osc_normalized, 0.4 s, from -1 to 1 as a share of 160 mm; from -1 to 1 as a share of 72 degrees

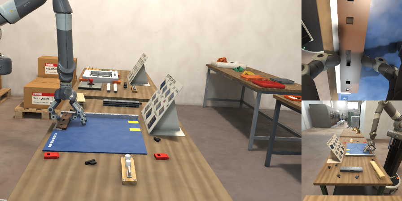R 416 -92 16, 0 -1 -100, 93 -35 0, 40, tips 0 -34 159, 30 101 173, 0 29 160, -30 100 173. Base. Camera 44 -1709 541, 46 86 -23, 89 -46 9

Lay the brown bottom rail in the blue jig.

[-0.001, 0.001, -0.006, 0.000, 0.000, 0.000, 0.47, 0.000, -0.038, 0.011, 0.000, -0.004, -0.003, 0.000, 0.046, 0.017, 0.000, -0.001, -0.002, 0.000, 0.000, 0.000]
